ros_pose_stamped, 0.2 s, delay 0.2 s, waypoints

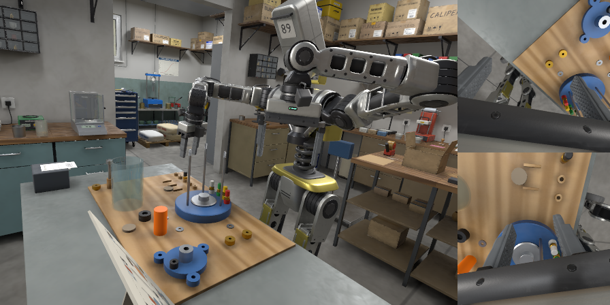R 463 -117 1028, 7 -13 -99, -88 -47 0, 52. L 400 351 1152, 0 0 -100, 71 -71 0, 110. Base. Camera 793 789 1301, -47 -84 -26, -88 46 9
right_pose: {position: {x: 0.4625, y: -0.1173, z: 1.0281}, orientation: {x: 0.856, y: -0.512, z: 0.064, w: 0.039}}
right_gripper: {position: 0.0523}
left_pose: {position: {x: 0.4002, y: 0.3505, z: 1.1518}, orientation: {x: 0.924, y: 0.382, z: -0.001, w: 0.002}}
left_gripper: {position: 0.1100}
base: {forward: 0.0000, left: 0.0000, turn_left: 0.000}

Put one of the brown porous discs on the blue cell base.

right_pose: {position: {x: 0.4777, y: -0.1342, z: 0.9955}, orientation: {x: 0.813, y: -0.580, z: 0.044, w: 0.030}}
left_pose: {position: {x: 0.3999, y: 0.3505, z: 1.1512}, orientation: {x: 0.924, y: 0.382, z: -0.001, w: 0.002}}
base: {forward: -0.0004, left: 0.0000, turn_left: 0.001}
